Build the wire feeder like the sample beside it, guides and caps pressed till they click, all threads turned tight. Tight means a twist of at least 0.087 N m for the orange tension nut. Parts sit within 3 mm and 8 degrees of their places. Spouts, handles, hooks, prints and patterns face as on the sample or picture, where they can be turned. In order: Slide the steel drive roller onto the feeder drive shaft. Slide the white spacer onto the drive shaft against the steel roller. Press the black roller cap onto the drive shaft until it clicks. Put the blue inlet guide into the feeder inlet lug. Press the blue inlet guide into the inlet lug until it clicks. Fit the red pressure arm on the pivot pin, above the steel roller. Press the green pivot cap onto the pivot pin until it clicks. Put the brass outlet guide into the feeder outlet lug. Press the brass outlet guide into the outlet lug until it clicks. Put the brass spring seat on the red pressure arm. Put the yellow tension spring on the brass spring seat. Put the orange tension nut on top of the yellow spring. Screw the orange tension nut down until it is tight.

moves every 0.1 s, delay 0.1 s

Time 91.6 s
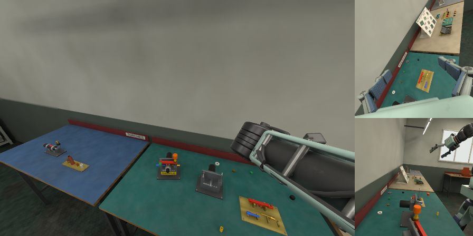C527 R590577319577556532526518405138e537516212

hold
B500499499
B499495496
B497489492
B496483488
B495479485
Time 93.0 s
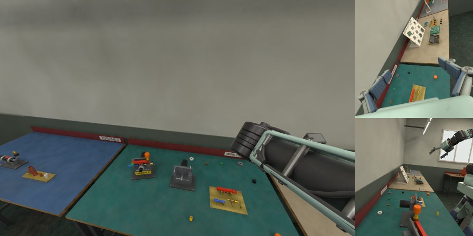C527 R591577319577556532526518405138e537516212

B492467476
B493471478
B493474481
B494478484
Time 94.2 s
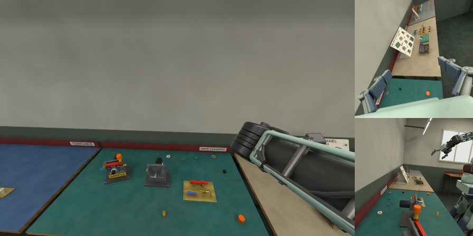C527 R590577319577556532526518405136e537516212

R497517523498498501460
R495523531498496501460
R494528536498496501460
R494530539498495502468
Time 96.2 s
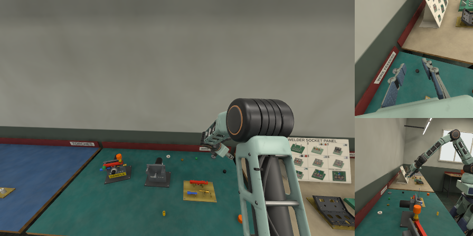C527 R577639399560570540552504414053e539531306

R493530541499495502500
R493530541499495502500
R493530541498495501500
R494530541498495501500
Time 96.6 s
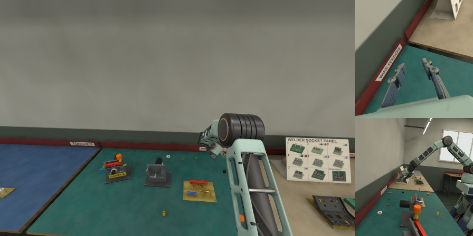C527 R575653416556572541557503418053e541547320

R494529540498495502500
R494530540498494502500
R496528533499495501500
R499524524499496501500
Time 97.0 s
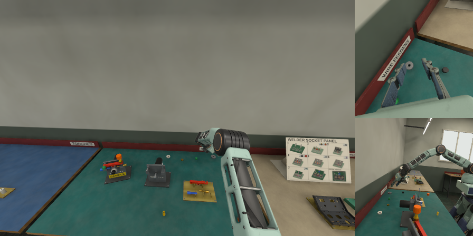C527 R572667434551575541563500422053e544567331

R502518515500496501500
R503512507500497501500
R502505502
hold
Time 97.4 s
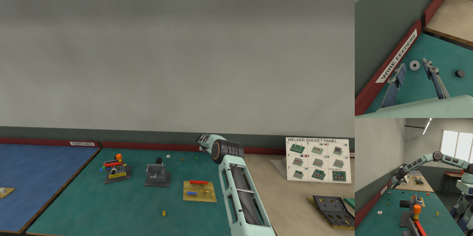C527 R572676441548577542566500425053e545580335

R500499501
hold
R500501501
R501506502
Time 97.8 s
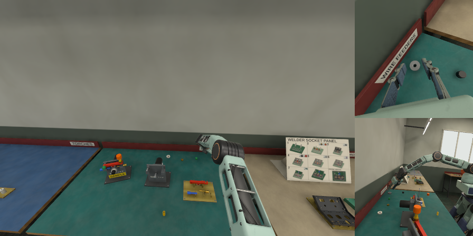C527 R572676441548577543567500425053e545580335

R503512503
R504518504501500500500
R505518506
R504516505
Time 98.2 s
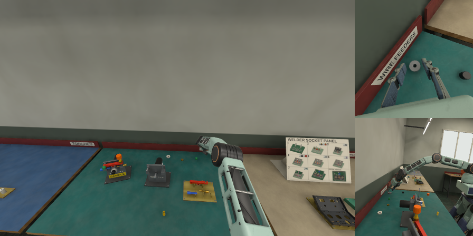C527 R574681443548577543566500425053e546585336

R503512503
R502506501
hold
hold
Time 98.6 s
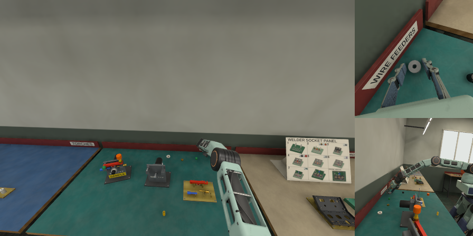C527 R575686444548577543566501425053e546591336

R500500500500499500474
hold
R500500500500500500500
hold
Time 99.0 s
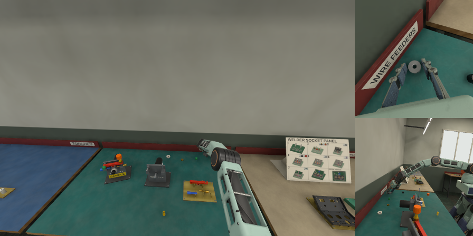C527 R575686444547576544567501426043e546591336

hold
hold
R500499500
R500494500501502502500
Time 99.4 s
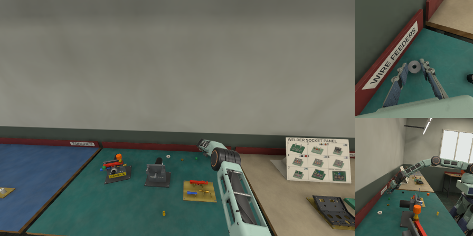C527 R575686444547576544567501426039e546591337

R500488500502505505500
R499481498503509509500
R496479493503511511500
R489481487504512512500
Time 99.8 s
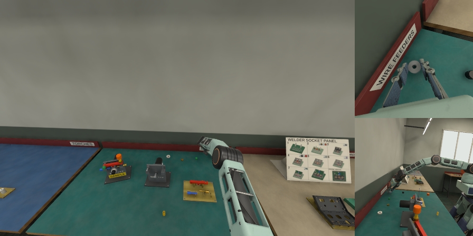C527 R575682444545579542561508421039e548587336

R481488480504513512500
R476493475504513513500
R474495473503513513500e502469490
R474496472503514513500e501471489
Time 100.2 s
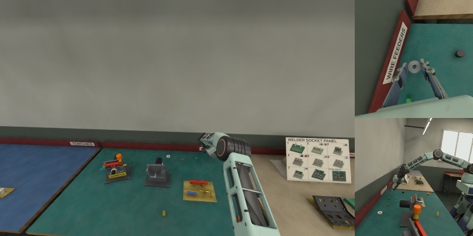C527 R567676436537584540542523412039e549573332

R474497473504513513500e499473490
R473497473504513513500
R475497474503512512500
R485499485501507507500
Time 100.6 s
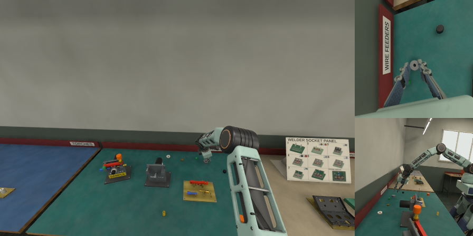C527 R556674424528588539518535408027e548560328

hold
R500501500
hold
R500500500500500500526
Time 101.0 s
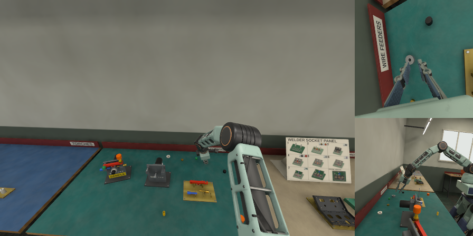C527 R552674420525589538510537408027e547556326

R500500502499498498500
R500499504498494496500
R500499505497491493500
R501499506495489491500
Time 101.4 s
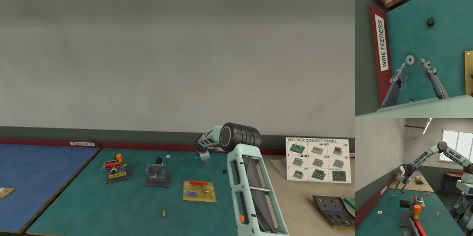C527 R552674421526589538515535408051e547557326

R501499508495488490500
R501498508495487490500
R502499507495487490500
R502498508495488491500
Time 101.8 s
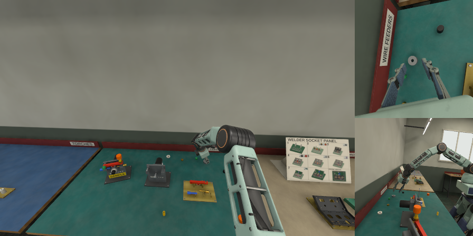C527 R552673423532587537536524410053e545561328

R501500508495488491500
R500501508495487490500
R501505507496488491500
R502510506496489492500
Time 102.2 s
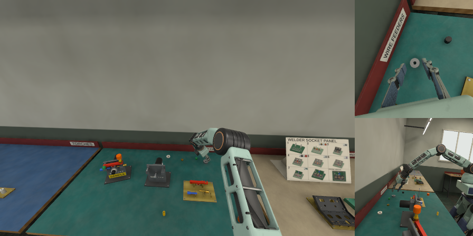C527 R553673427538585537555511417053e543565330

R503511504497492494500
R502509502498494495500
R501504501
hold
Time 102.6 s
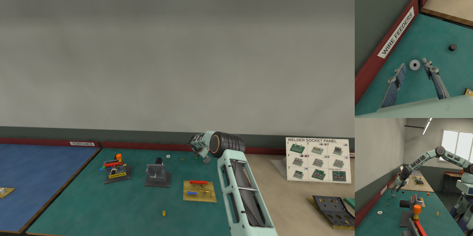C527 R554677429541583537566501425053e541569332

R500501500
hold
hold
R501504501
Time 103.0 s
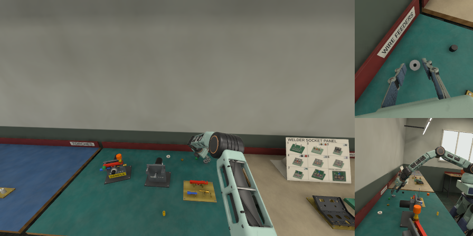C527 R554678429541583538567501425053e541570332

R502510502
R504515504
R504516505
R504515503
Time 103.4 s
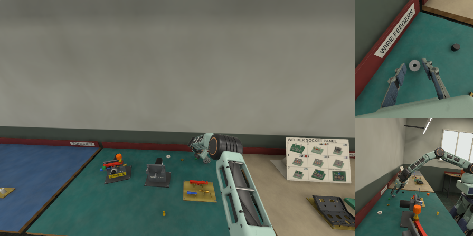C527 R555681430541583538567501425053e541573333

R503511503
R502506501
hold
R500500500
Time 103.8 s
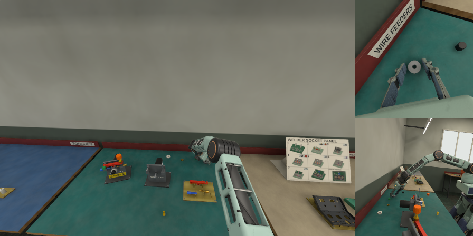C527 R556687431541583538566501425053e541578334

R500500501500500500474
hold
hold
hold
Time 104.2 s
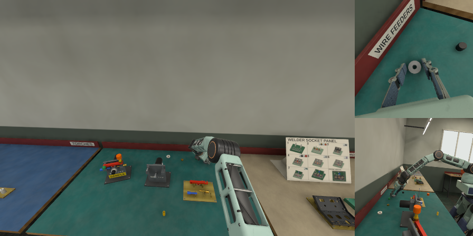C527 R556686431541583538567501425046e541578335

hold
hold
hold
R500496499501502502500
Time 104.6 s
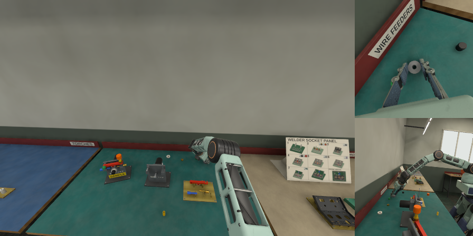C527 R556686431541583538567501425038e541578335

R500490499501504504500
R500482498502507507500
R497478496504511511500
R492481490504513512500
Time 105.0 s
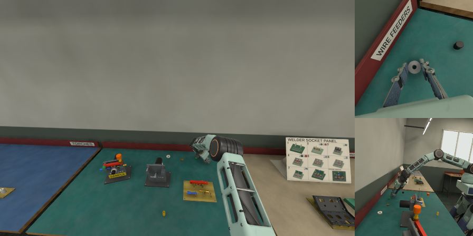C527 R556683431539585537562506422038e543574333

R486487484504513512500
R482493479504512512500
R480495477504512513500
R479496476504513513500
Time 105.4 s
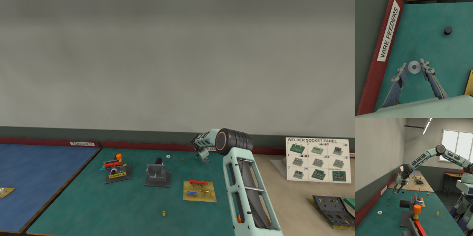C527 R550676424530588536543522412038e546563329

R479496477503513513500
R478497476503513513500e501480489
R478497476504513513500e499480488
R478497476504513513500
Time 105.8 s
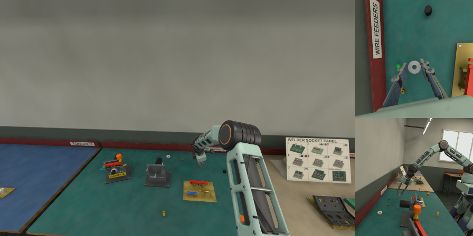C527 R541675414519591537519534408038e545553324

R477496476503513512500
R478496476503513512500
R476497476504513513500
R477497477504513513500
